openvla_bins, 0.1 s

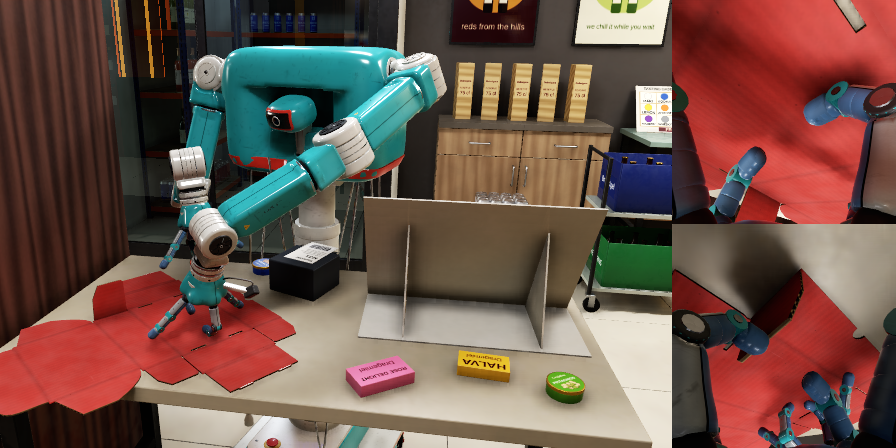R -291 79 1244, 14 98 15, 66 2 -75, 37, tips 0 -22 108, 95 0 110, 0 28 111, -95 0 109. L -266 191 1087, -25 82 52, 64 54 -54, 41, tips 0 26 110, 94 0 111, 0 -28 111, -95 0 110. Base. Camera 535, 1 -95 -31

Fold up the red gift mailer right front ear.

133 129 123 132 127 132 86 128 126 129 128 128 128 128 128 128 128 128 128 128 128 128 128 128 128 91 128 128 128 128 128 128 128 128 128 128 128 128 128 128 128
